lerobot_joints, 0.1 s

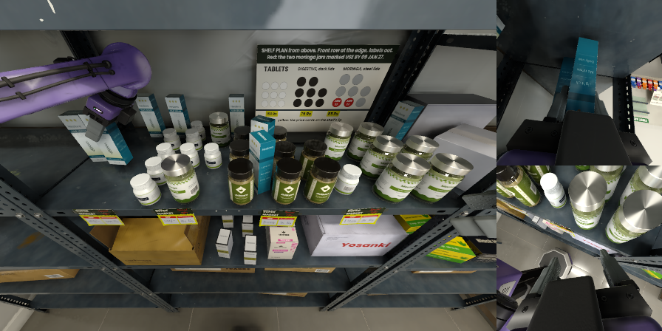R joints 146 106 92 124 -3 -145 56, 305 -394 1299, 43 31 -85, 57 -82 0, 77. L joints 149 32 42 80 -31 -141 -19, 533 392 1340, 3 71 -71, -100 4 0, 41. Torso joints 826. Base. Head 0 40. Camera 136 -2 1552, 77 0 -64, 0 -100 0
{"right_j1.pos": 146.1, "right_j2.pos": 106.0, "right_j3.pos": 92.1, "right_j4.pos": 124.1, "right_j5.pos": -2.9, "right_j6.pos": -145.4, "right_j7.pos": 56.0, "right_grip.pos": 82, "left_j1.pos": 148.9, "left_j2.pos": 31.9, "left_j3.pos": 41.9, "left_j4.pos": 79.6, "left_j5.pos": -31.0, "left_j6.pos": -141.1, "left_j7.pos": -18.7, "left_grip.pos": 43, "t1.pos": 826.0, "forward.pos": 0.0, "left.pos": 0.0, "turn_left.pos": 0.0, "pan.pos": 0.0, "tilt.pos": 40.0}

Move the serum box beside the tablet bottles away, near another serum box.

{"right_j1.pos": 145.9, "right_j2.pos": 105.2, "right_j3.pos": 91.6, "right_j4.pos": 124.5, "right_j5.pos": -3.3, "right_j6.pos": -145.1, "right_j7.pos": 56.0, "right_grip.pos": 82, "left_j1.pos": 154.1, "left_j2.pos": 44.0, "left_j3.pos": 41.8, "left_j4.pos": 88.0, "left_j5.pos": -36.9, "left_j6.pos": -143.0, "left_j7.pos": -22.2, "left_grip.pos": 39, "t1.pos": 825.7, "forward.pos": 0.1, "left.pos": 0.0, "turn_left.pos": 0.0, "pan.pos": 0.0, "tilt.pos": 40.0}
